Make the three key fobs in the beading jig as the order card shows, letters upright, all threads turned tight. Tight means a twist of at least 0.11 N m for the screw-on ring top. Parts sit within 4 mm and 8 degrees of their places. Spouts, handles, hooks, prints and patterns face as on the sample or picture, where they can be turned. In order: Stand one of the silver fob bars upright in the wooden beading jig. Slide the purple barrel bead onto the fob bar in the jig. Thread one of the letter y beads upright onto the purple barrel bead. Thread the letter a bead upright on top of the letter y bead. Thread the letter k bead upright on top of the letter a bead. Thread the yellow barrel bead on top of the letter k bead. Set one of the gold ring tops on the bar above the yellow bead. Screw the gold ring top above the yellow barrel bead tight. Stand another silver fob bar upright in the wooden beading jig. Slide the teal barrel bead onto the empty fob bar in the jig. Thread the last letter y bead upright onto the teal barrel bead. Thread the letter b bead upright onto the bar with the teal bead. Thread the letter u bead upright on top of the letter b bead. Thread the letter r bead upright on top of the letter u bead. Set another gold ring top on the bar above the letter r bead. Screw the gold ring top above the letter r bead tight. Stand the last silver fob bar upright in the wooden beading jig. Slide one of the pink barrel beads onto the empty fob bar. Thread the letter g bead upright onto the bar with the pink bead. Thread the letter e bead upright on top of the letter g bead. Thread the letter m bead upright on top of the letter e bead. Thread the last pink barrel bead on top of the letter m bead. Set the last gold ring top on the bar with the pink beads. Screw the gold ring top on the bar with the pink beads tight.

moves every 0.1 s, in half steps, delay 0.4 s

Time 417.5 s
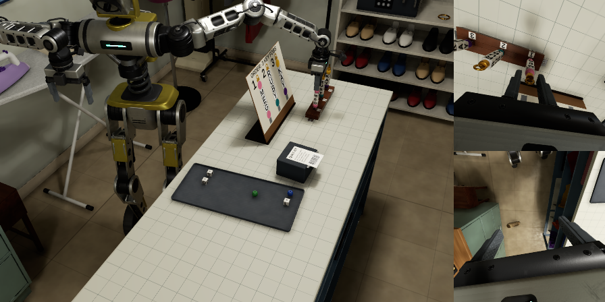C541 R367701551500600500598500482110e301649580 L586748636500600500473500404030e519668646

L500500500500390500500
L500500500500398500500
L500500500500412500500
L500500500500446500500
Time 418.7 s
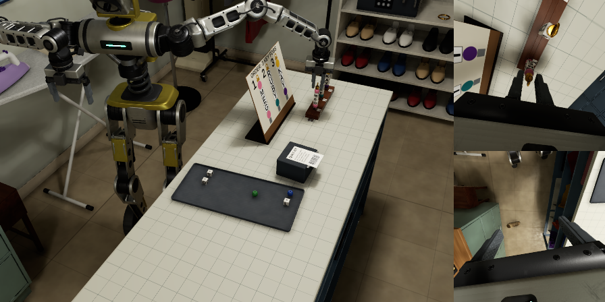C541 R367701551500600500598500482110e301649580 L586748636500600500596500472014e520663639

L500500500500588500500e494512519
L500500500500608500500
L500500500500610500500
L500500500500612500500
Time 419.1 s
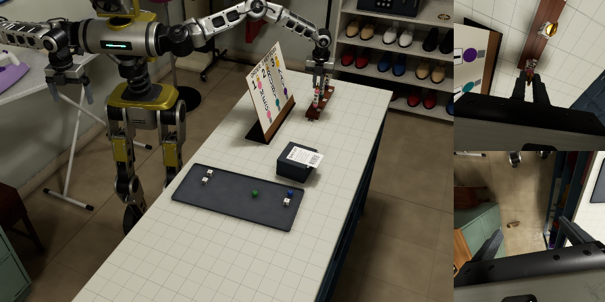C541 R367701551500600500598500482110e301649580 L586748636500600500594500466014e520663640

L500500500500612500500
L500500500500612500500
L500500500500612500500
L500500502500612500500
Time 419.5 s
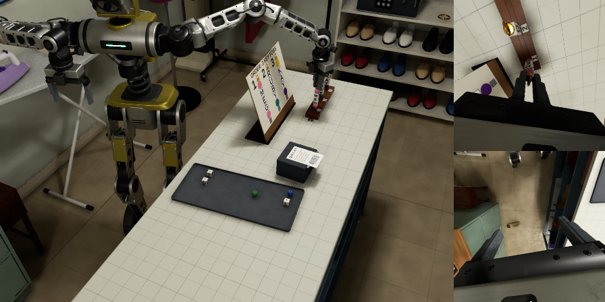C541 R367701551500600500598500482110e301649580 L586748636500600500542500409014e519665643

L500500502500612500500
L500500500500612500500
L500500500500612500500e496518511
L500500500500612500500
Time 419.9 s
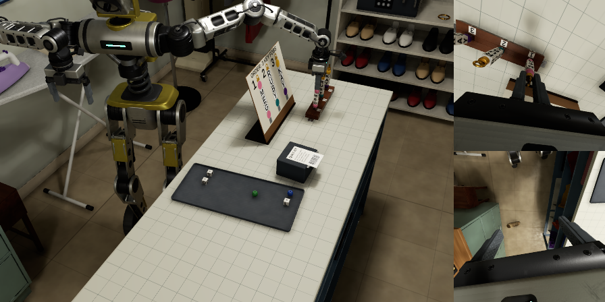C541 R367701551500600500598500482110e301649580 L586748636500600500461500408014e519668646

L500500500500610500500
L500500500500602500500
L500500500500588500516
L500500500500554500500
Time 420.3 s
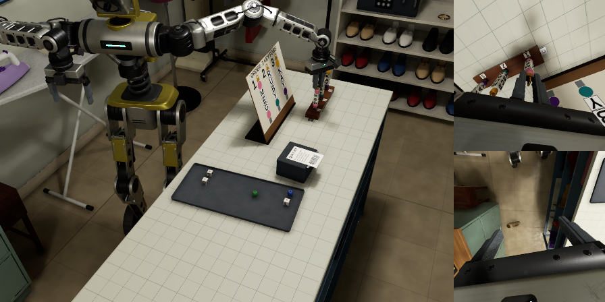C541 R367701551500600500598500482110e301649580 L586748636500600499405500468014e518671648

hold
hold
hold
hold
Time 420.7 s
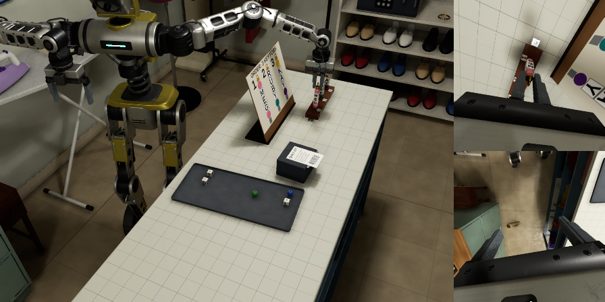C541 R367701551500600500598500482110e301649580 L586748636500600500407500536030e517673649

hold
L500500500500454500500
L500500500500408500500
L500500500500390500500
L500500500500388500500
L500500500500388500500e500494498
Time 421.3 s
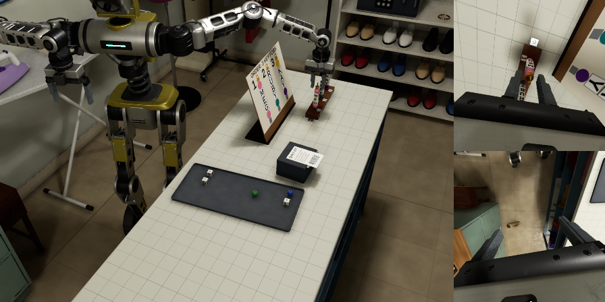C541 R367701551500600500598500482110e301649580 L586748636500600500408500539030e517673649

L500500500500388500500
L500500500500388500500
L500498500500388500500
L500500500500388500500
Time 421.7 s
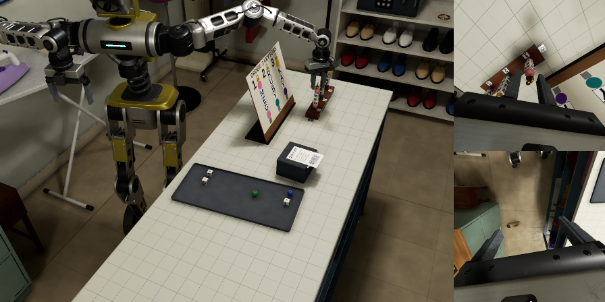C541 R367701551500600500598500482110e301649580 L586748636500600500406500466030e518671648

L500500500500388500500
L500500500500388500500
L500500500500388500500
L500500500500388500500
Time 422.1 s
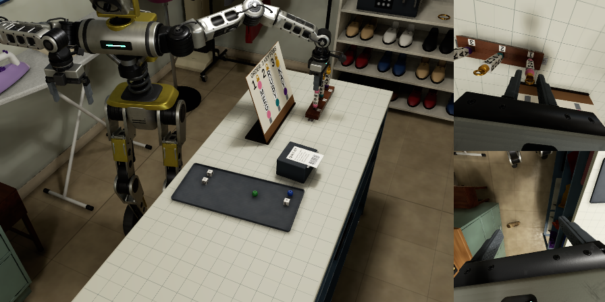C541 R367701551500600500598500482110e301649580 L586748636500600500463500407030e518669646

L500500500500390500500e504492489
L500500500500398500500
L500500500500412500500
L500500500500448500500
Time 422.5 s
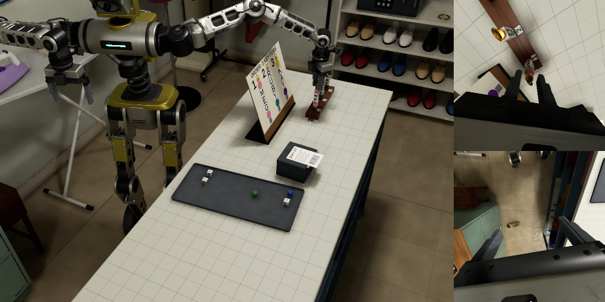C541 R367701551500600500598500482110e301649580 L586748636500600500544500410030e519665643

L500500500500482500500
hold
L500500500500500500479
hold
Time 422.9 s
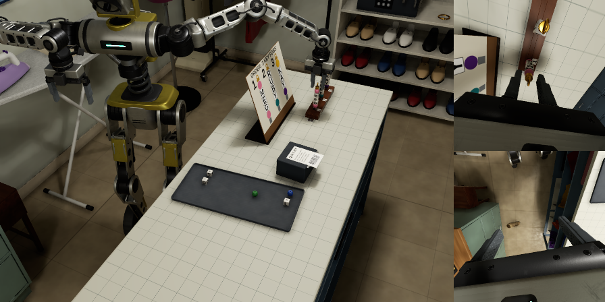C541 R367701551500600500598500482110e301649580 L586748636500600500594500465030e520663641

hold
hold
L500500500500508500500
L500500500500548500500
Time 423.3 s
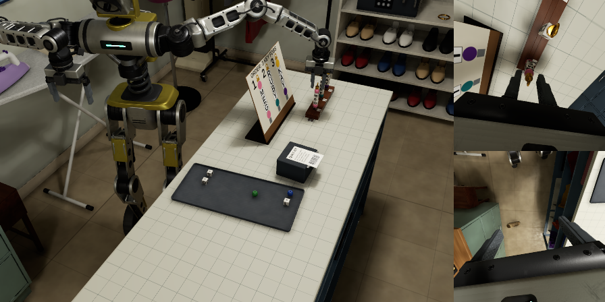C541 R367701551500600500598500482110e301649580 L586748636500600500596500473020e520663640

L500500500500590502500
L500500500500608502500
L498500500500610500500
L500500500500612500500
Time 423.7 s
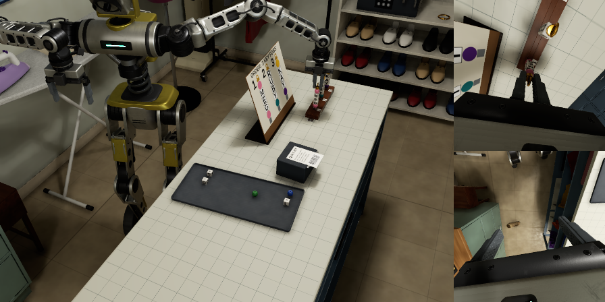C541 R367701551500600500598500482110e301649580 L586748636500600500596500471014e520663640

L500500500500612500500
L500500500500612500500
L500500502500612500500e495518517
L500500502500612500500
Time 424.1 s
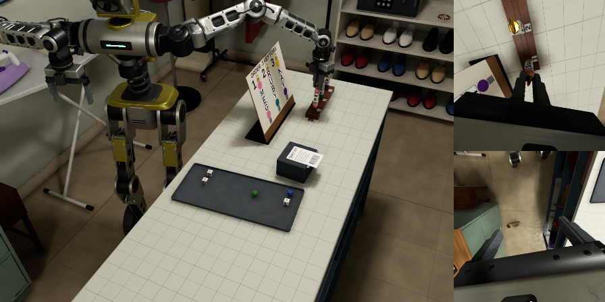C541 R367701551500600500598500482110e301649580 L586748636500600500551500414014e519665643

L500500500500612500500
L500500500500612500500
L500500500500612500500
L500500500500612500500
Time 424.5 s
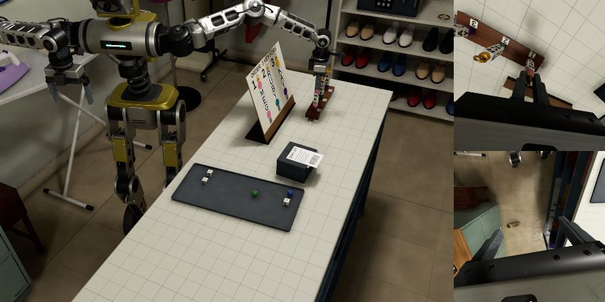C541 R367701551500600500598500482110e301649580 L586748636500600500470500405014e518668646

L500500500500610500500
L500500500500602500500
L500500500500586500516
L500500500500552500500
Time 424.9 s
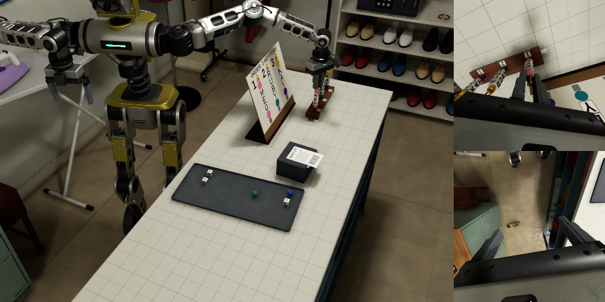C541 R367701551500600500598500482110e301649580 L586748636500600500409500458014e518671648

hold
hold
L500500500500500500500
hold
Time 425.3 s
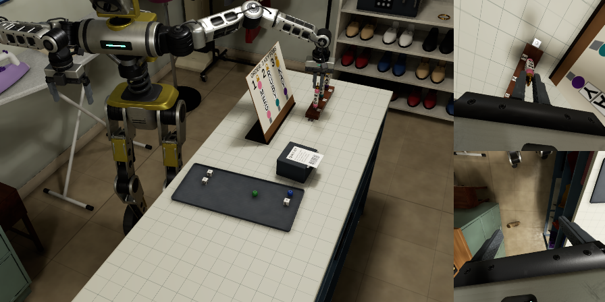C541 R367701551500600500598500482110e301649580 L586748636500600500405500531018e517673649

hold
L500498500500454500500
L500498500500406500500e502498498
L500498500500390500500
L500498500500388500500
L500496500500388500500
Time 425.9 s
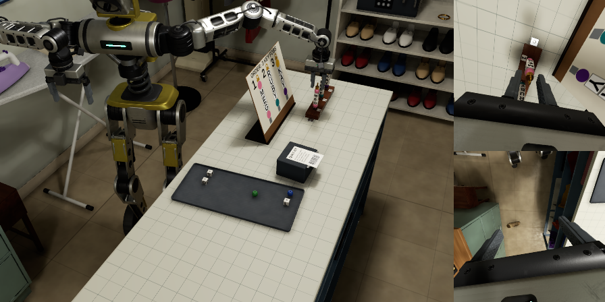C541 R367701551500600500598500482110e301649580 L586748636500600500408500539030e517673649

L500496498500388500500
L500498500500388500500
L500498500500388500500
L500498500500388500500
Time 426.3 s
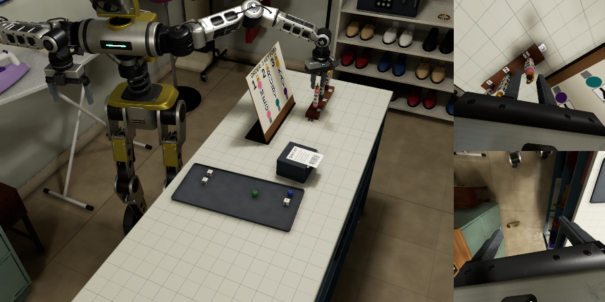C541 R367701551500600500598500482110e301649580 L586748636500600500406500465030e518671648

L500498500500388500500
L500498500500388500500
L500496500500388500500
L500496500500388500500e502488490
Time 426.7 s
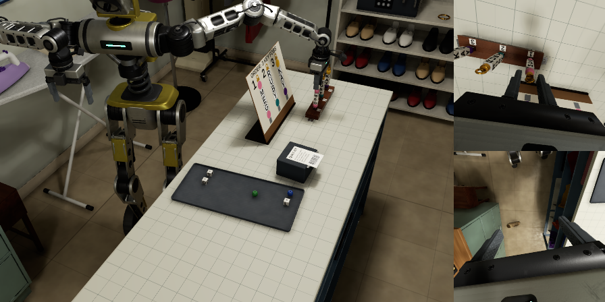C541 R367701551500600500598500482110e301649580 L586747636500600500463500407030e518668646

L500498500500390500500
L500498500500400500500
L500498500500414500500
L500498500500448500500
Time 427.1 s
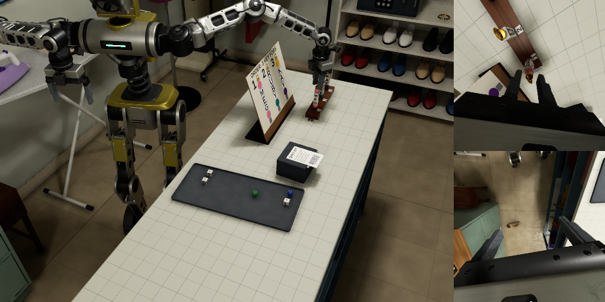C541 R367701551500600500598500482110e301649580 L586747636500600500544500410030e519665643

hold
hold
hold
L500500500500500500470
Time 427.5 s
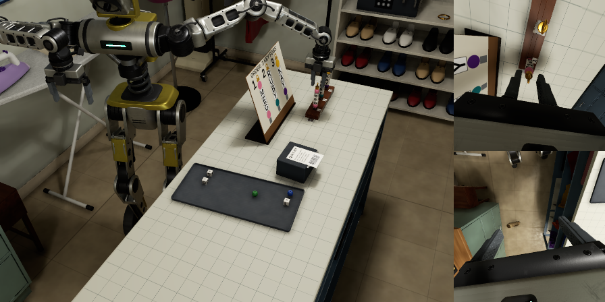C541 R367701551500600500598500482110e301649580 L586746636500600500593500464030e520662641

hold
hold
hold
L500500498500526500500
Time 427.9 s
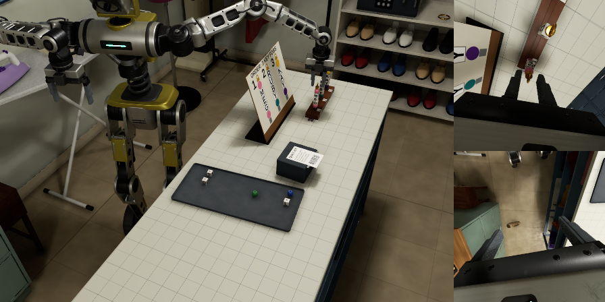C541 R367701551500600500598500482110e301649580 L586746636500600500596500472030e520662640

L500500498500568500500
L500500500500598500500
L500500500500608500500
L500500500500610500500e494518521
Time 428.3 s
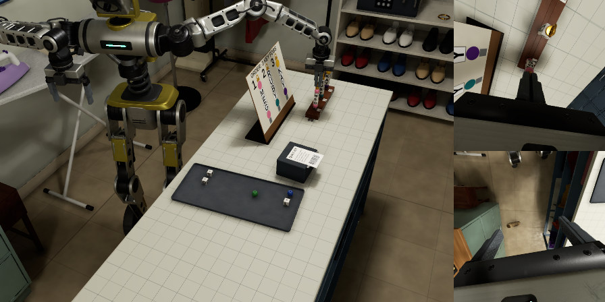C541 R367701551500600500598500482110e301649580 L586746636500600500596500472003e520662640

L500500500500610500500
L500500500500608500500
L500500502500608500500
L500500500500610500500
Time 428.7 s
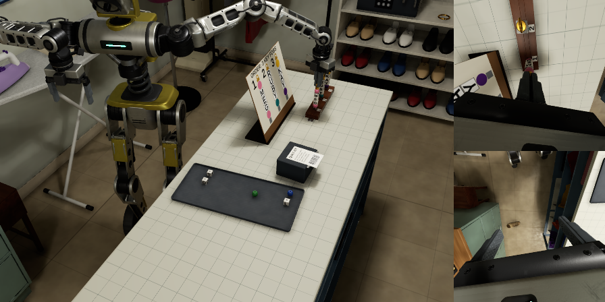C541 R367701551500600500598500482110e301649580 L586746636500600500560500420003e519664643

L500500500500610500500
L500500502500608500500
L500500502500608500500
L500500502500610500500
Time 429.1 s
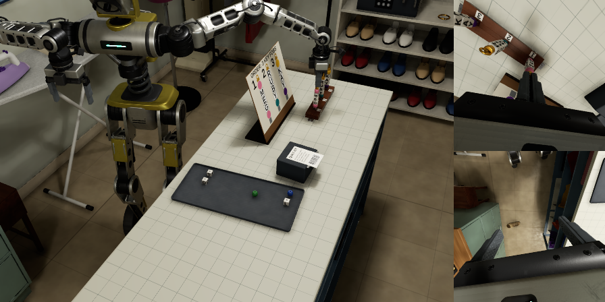C541 R367701551500600500598500482110e301649580 L586746636500600500483500401003e518667646

L500500500502610500500
L500500500502610500500
L500500502502610500500
L500500502500598500500
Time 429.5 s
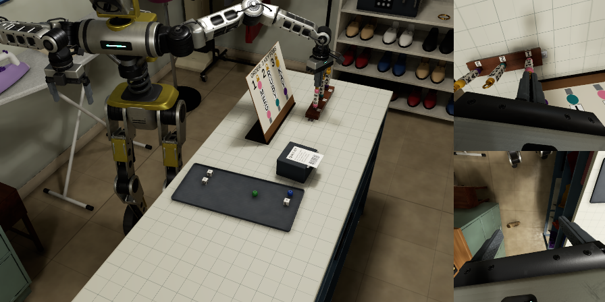C541 R367701551500600500598500482110e301649580 L586746636500600499417500445003e518669648

L500500502500576500500
L500500500502548500500e499512504
L500500500502522498500
L502500500500508498500
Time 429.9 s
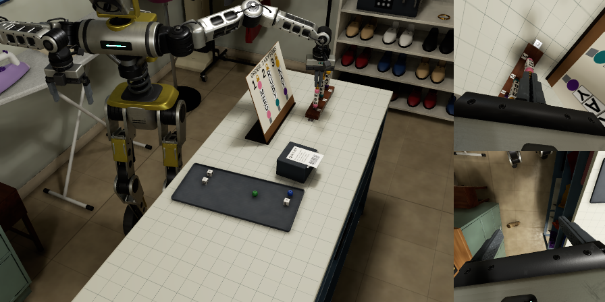C541 R367701551500600500598500482110e301649580 L585746636500600500403500523003e517672649

hold
hold
L500500500500502500500
L500500500500498500500
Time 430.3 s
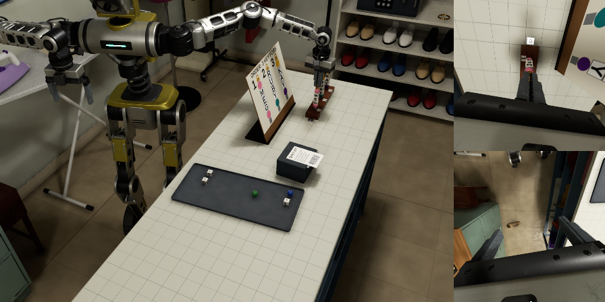C541 R367701551500600500598500482110e301648580 L585746636500600500418500557004e517673650

L500500500500494500526
L500500500500496500500
hold
hold
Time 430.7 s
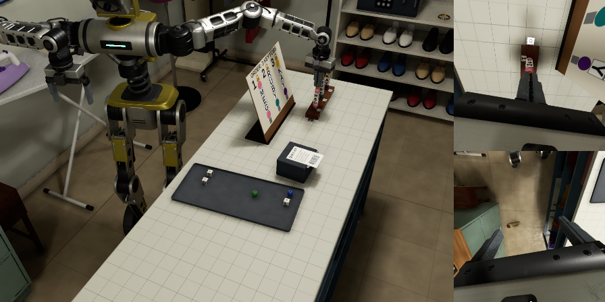C541 R367701551500600500598500482110e301649580 L586746636500600500418500557004e517674650

hold
hold
L500498500
L500484500
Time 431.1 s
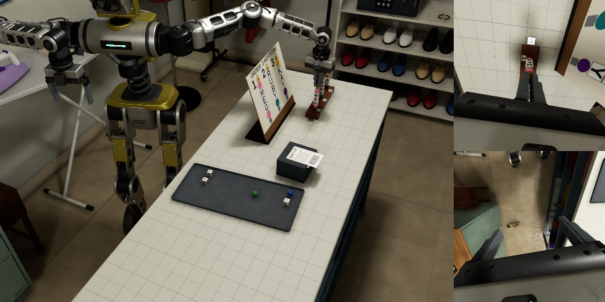C541 R367701551500600500598500482110e301649580 L586746636500600500416500555020e517673650

L500466500
L495444493
L491428484500500500530
L487418473
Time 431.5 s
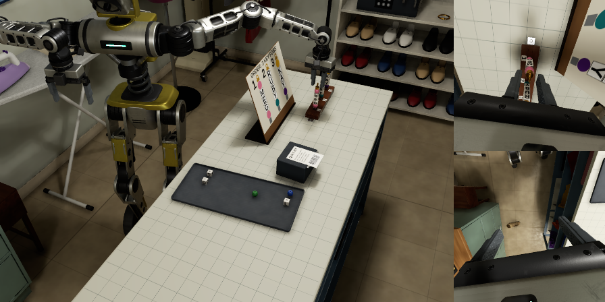C541 R367701551500600500598500482110e301649580 L586745636500600500417500555030e517673650

L484418466
L485436471
L490458480
L496480491
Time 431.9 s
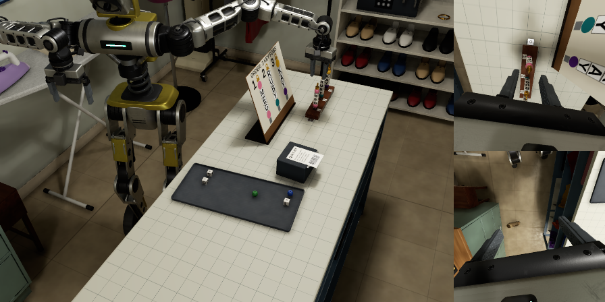C541 R367701551500600500598500482110e301649580 L584732634500600500417500555056e515667651

hold
L500500500
hold
hold
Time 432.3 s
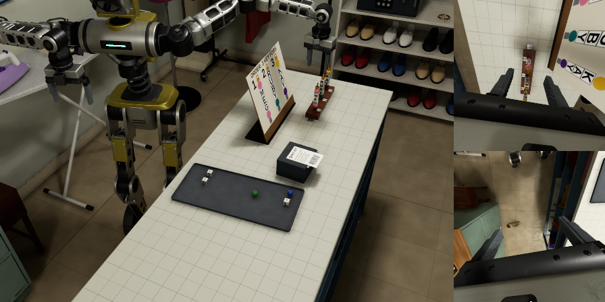C541 R367701551500600500598500482110e301649580 L582720629500600500417500555060e513658651

hold
hold
hold
hold
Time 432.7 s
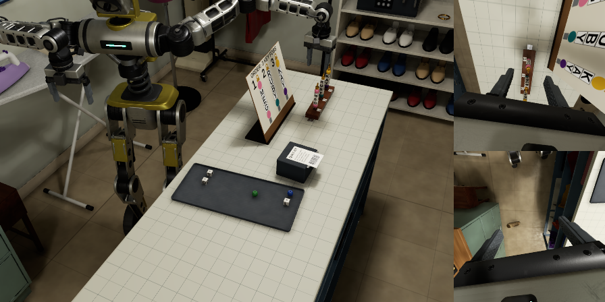C541 R367701551500600500598500482110e301649580 L582720628500600500417500555060e513658651

hold
hold
hold
hold
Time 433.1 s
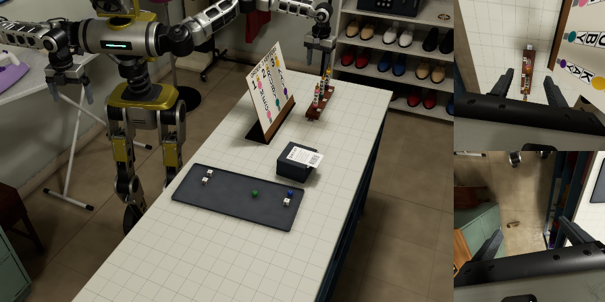C541 R367701551500600500598500482110e301649580 L582720628500600500417500555060e513658651

done
